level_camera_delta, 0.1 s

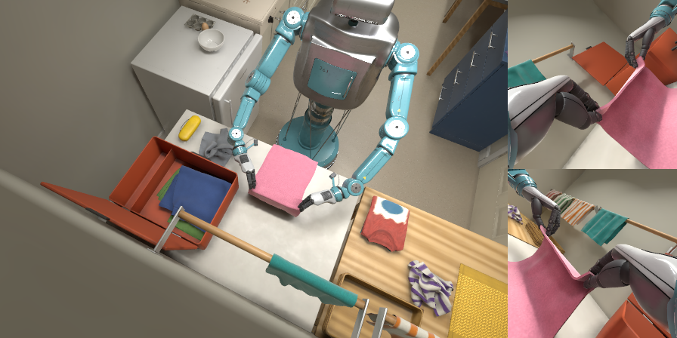R 10 1133 436, 19 74 -64, 22 -67 -71, 0, tips 14 43 125, 20 56 126, 4 54 127. L 214 1131 336, -63 74 -25, 68 68 28, 0, tips 15 -38 124, 22 -47 125, 5 -46 125. Base. Camera 1278, 1 91 41, 100 -2 0

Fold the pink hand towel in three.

R500514507t505535484i500477489m501487493 L506515504500500500500t504473488i496520490m501509494
